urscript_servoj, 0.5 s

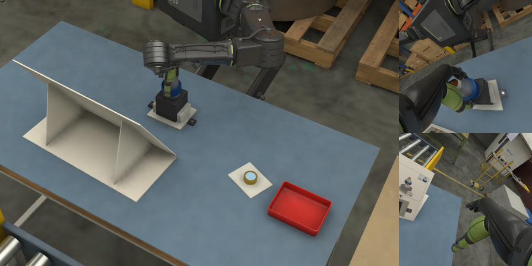R joints 120 28 -78 66 -99 95 -143, 581 -179 1192, 0 0 -100, 100 0 0, 96, tips 15 -12 123, 21 106 124, 4 106 125, -13 107 122, -28 104 102. L joints 114 51 -106 91 141 -101 -101, 391 238 978, 0 0 -100, 80 60 0, 51, tips 14 -13 124, 24 -80 125, 7 -78 125, -10 -40 60, -21 -40 54. Torso joints 319. Base. Camera 1202 1122 2069, -50 -46 -73, -70 71 2
servoj([2.0868, 0.4936, -1.3664, 1.1482, -1.7343, 1.6531, -2.5042]) # right
rq_move(0) # right
set_thumb([0.015, -0.012, 0.123]) # right
set_index([0.021, 0.106, 0.124]) # right
set_middle([0.004, 0.106, 0.125]) # right
set_ring([-0.013, 0.107, 0.122]) # right
set_little([-0.028, 0.104, 0.102]) # right
servoj([1.9850, 0.8880, -1.8546, 1.5891, 2.4552, -1.7571, -1.7591]) # left
rq_move(120) # left
set_thumb([0.014, -0.013, 0.124]) # left
set_index([0.024, -0.080, 0.125]) # left
set_middle([0.007, -0.078, 0.125]) # left
set_ring([-0.010, -0.040, 0.060]) # left
set_little([-0.021, -0.040, 0.054]) # left
set_torso([0.319])
set_base([0.000, 0.000, 0.0000])

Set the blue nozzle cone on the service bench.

servoj([2.0882, 0.4900, -1.3667, 1.1410, -1.7344, 1.6535, -2.5079]) # right
servoj([2.1607, 1.2067, -1.9607, 1.8958, 2.2948, -1.2214, -0.8827]) # left
rq_move(159) # left
set_thumb([0.017, -0.026, 0.123]) # left
set_index([0.023, -0.073, 0.124]) # left
set_middle([0.006, -0.072, 0.124]) # left
set_ring([-0.010, -0.042, 0.056]) # left
set_little([-0.021, -0.041, 0.052]) # left
set_torso([0.318])
set_base([0.000, 0.000, -0.0002])
